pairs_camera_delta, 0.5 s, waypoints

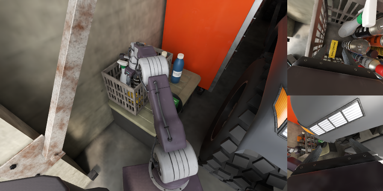R 380 196 256, 17 -4 99, 69 72 -9, 110. L -77 -100 896, -18 47 86, 59 -65 48, 59. Camera 1216, 0 -65 -76

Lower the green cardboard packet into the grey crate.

R: position x=+0 y=+0 z=+0 rotation rx=+0.1 ry=-0.1 rz=+0.0 | L: position x=+75 y=-33 z=-82 rotation rx=+0.0 ry=-0.4 rz=+1.7
